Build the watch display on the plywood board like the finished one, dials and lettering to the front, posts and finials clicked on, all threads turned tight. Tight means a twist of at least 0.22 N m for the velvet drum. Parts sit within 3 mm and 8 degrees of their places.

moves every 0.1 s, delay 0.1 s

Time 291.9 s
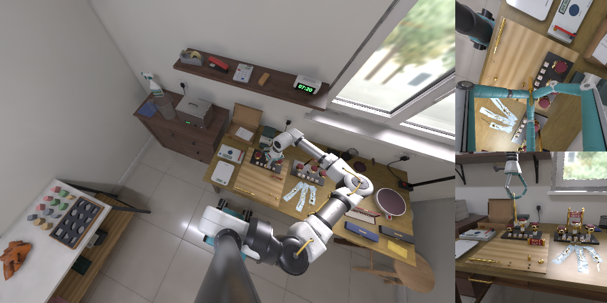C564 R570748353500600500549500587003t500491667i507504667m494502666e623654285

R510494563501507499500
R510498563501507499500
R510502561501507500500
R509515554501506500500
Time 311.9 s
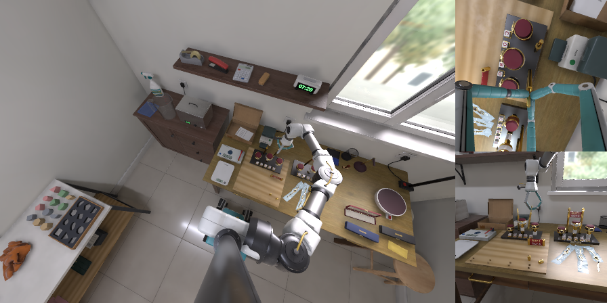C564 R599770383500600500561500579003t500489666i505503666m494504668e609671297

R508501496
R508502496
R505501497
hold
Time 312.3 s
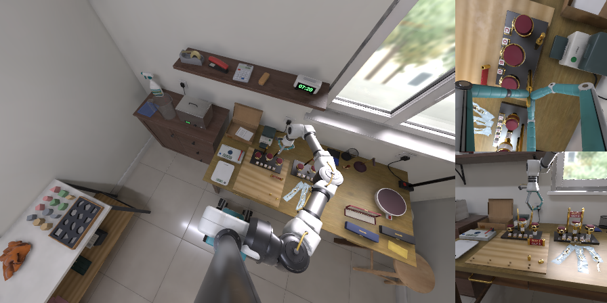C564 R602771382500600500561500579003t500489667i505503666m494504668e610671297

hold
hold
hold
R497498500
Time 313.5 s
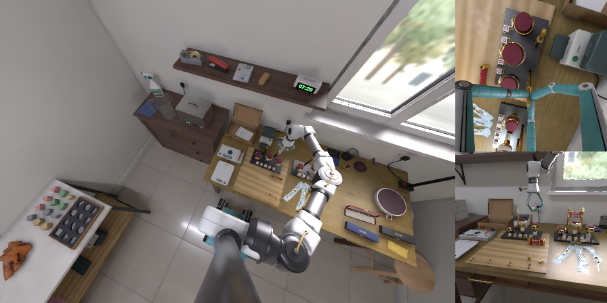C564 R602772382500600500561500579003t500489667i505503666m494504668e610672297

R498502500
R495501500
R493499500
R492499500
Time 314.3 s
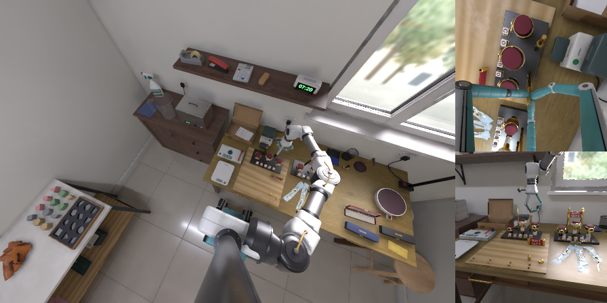C564 R599774383500600500561500579003t500489667i505503666m494504668e608673298

R491499500
R492499500t500502499
hold
hold
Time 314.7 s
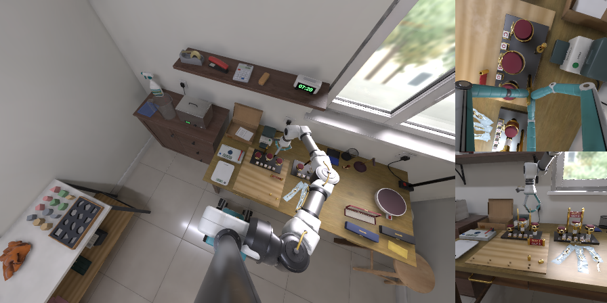C564 R597774383500600500561500579004t500488668i506503666m494504668e608673298

hold
Rm502497498
Rt500501500m501499499
Rt500499500m499500500
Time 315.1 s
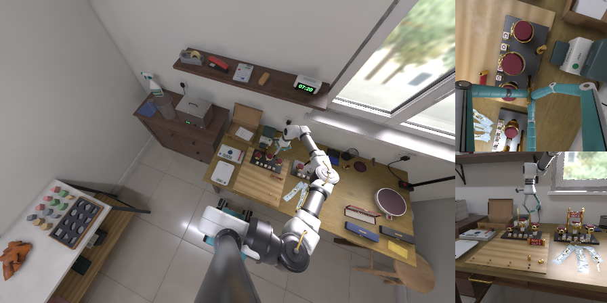C564 R596774383500600500561500579004t500488667i506503666m494504668e608673298

Rt500498500i501501500m499501500
Rt500498500i502501500m498501500
Rt500498500i503502500m498501500
Ri503502501m496502500
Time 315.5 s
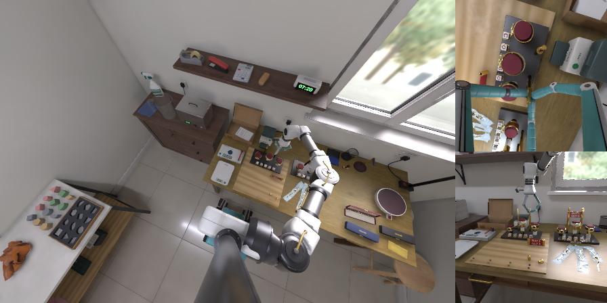C564 R596774383500600500561500579008t500486668i507504666m493505668e608673298

Rt500501500i503502501m496502500
hold
R499502498i502501501
R499505497
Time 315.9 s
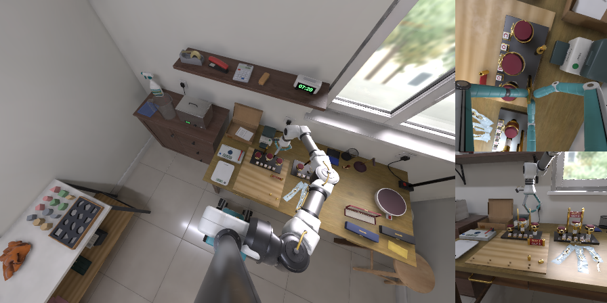C564 R596774383500600500561500579013t500487668i510506667m489507668e608673298

R499505497
hold
hold
hold
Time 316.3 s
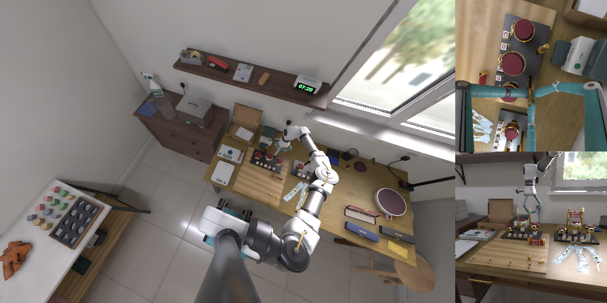C564 R597776382500600500561500579014t500487668i511507667m488507668e608674298

Rt500502500i498499500m502498500
Rt500505500i496497500m504497500
Rt500505500m504497500
Rt500505500i496497500m505497500
Rt500502500i496498500m505497500
Rt500502498i498499498m502499498
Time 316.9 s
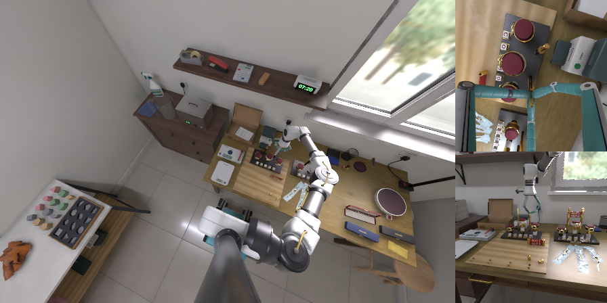C564 R597776382500600500561500579005t500492668i508504668m492504668e608674298

Rt500504497i496498497m504498496
Rt500504497
Rt500503498
R499500499
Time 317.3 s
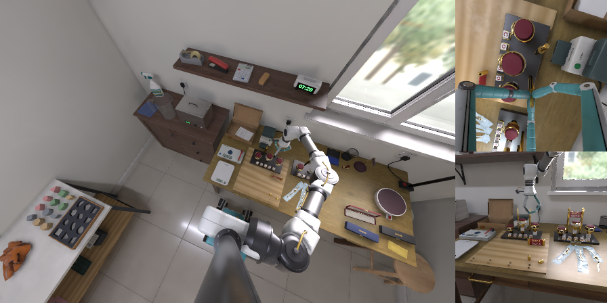C564 R597776382500600500561500579003t500493667i507504667m493504667e608674298

R499502499
R499504499
R498505499
R498506499499500500500
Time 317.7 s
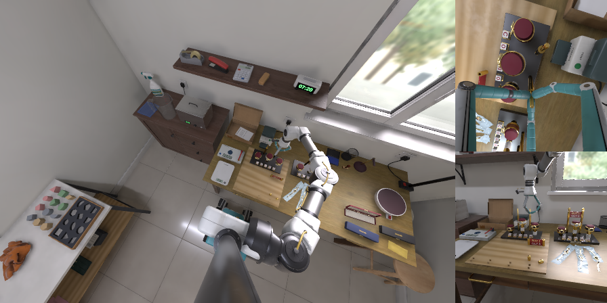C564 R597777383500600500561500579003t500493666i507504667m493504667e608674298

R499508499
R499511499
R500514498
R499515498
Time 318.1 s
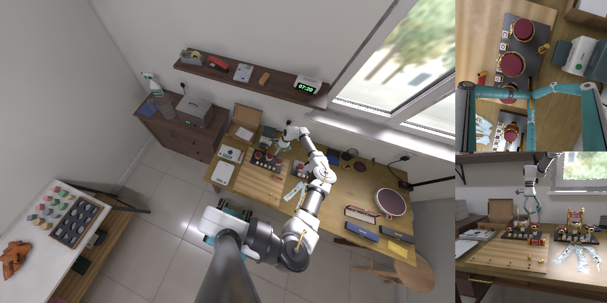C564 R597778383500600500561500579003t500493666i507504666m493504666e607675299

R499515498
R499516498
R499518497
R500517498
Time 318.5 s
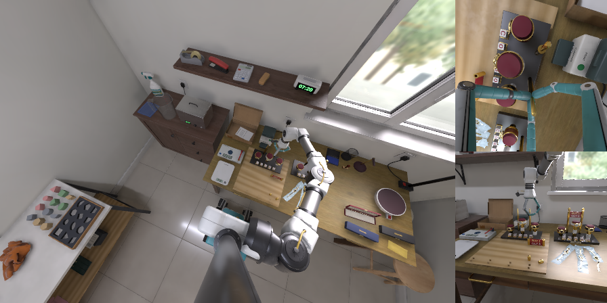C564 R597781384500600500562500579003t500494664i508504666m493504665e605677300

hold
R500516498
hold
hold
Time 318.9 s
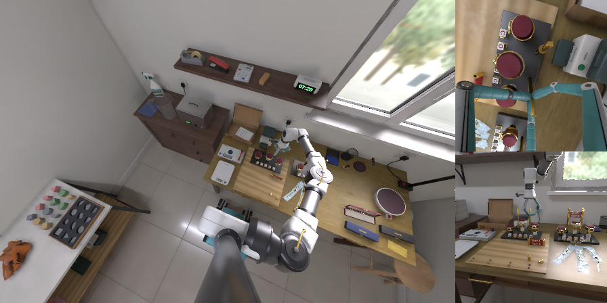C564 R598781385500600501561500579003t500494663i508504665m493504664e606678302

R500510498
R500505498t500501503i497498501m503498501
R500499498t500500503
R500494498m503499501
R499489498i497499500
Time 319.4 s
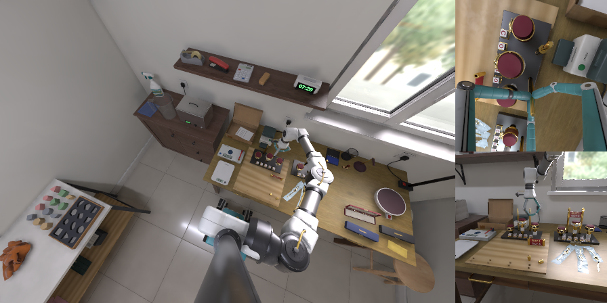C564 R597781384500600500561500579003t500494665i508504666m493504666e606677301

R499486498m502499500
R499487499i497499499
Ri498499499
hold
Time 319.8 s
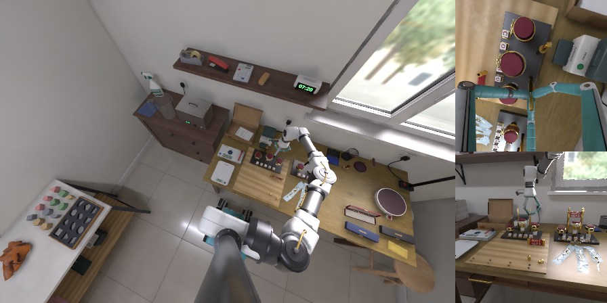C564 R597778382500600499561501579004t500492667i508504668m493504667e606675299

Rm501499499
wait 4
R499497499
hold
hold
R499497500t500501499i499499500
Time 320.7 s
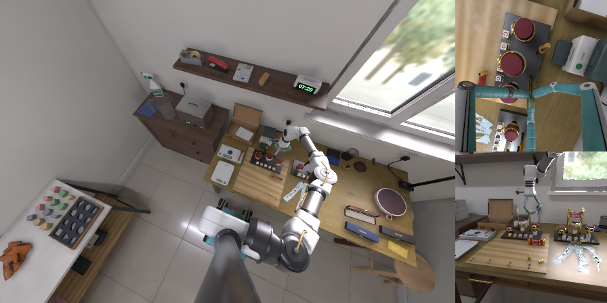C564 R597777382500600500561500579004t500492668i508504668m493504667e607675298

Rt500499500i499500500m500500501
Ri501501500m499501500
Rt500499500i502501500m498501500
Rt500498500i503501500m497502500
Rt500497500i503502500m497502500
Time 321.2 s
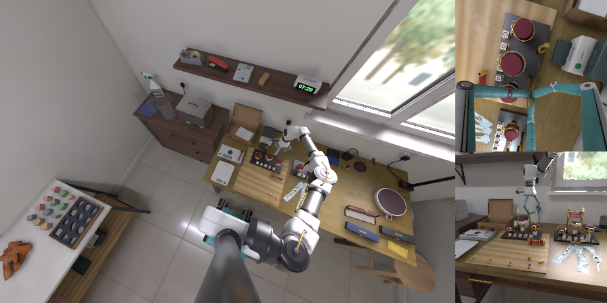C564 R597777383500600500561500579007t500490668i509505668m492504668e607675299

Rt500492500i506504500m493504500
Rt500492499i505504499
Rt500495499
Rt500499500
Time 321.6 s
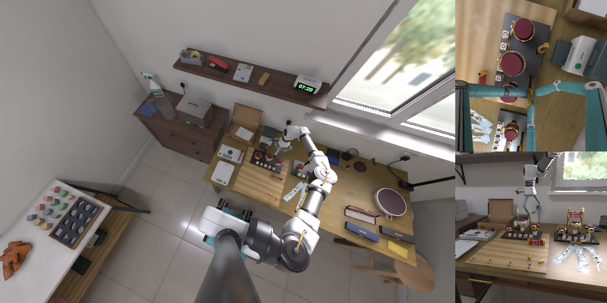C564 R597777383500600500561500579022t500482668i515508668m485508668e607675299

Rt500501500
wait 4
R498499499
hold
hold
R499484499t500499500i501500500m499501500
R499468498500501500500
R499456494500508500500
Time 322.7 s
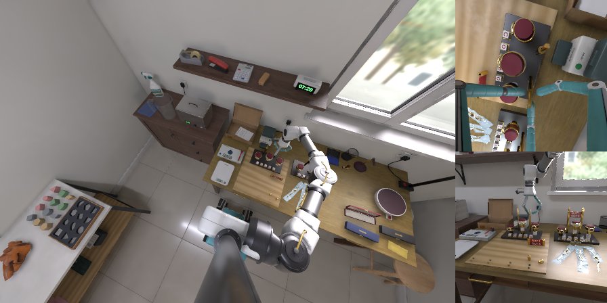C564 R597776382500600499561501579024t500481667i516509667m484509668e607674298

R498455488500517500500
R499468478500534500500e523479482
R499482469500549500500
R499496463500560500500
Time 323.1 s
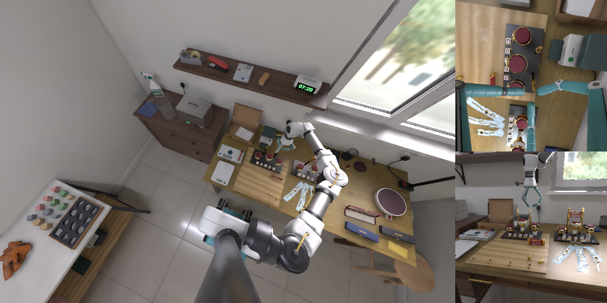C564 R597764380500600500570500571026t500481667i517509667m483510668e614666294

R498503462500563500500
R498513460499559500500
R498524457499553500500
R499537456499545500500
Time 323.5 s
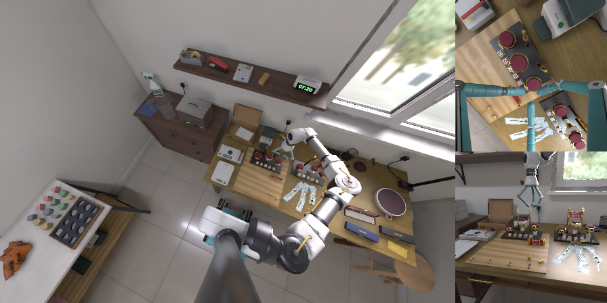C564 R597763367500600501600500503026t500481667i517509667m483510668e622665285

R499546457500539500500
R499552458500535500500
R499554459500534500500
R499555460500534500500
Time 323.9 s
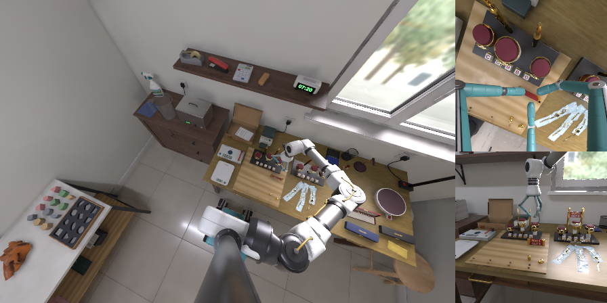C564 R597778353500600500590500456026t500481667i517509667m483510668e626671276

R499554461500532500500
R499547469500526500500
R499538478500518500500
R499524489
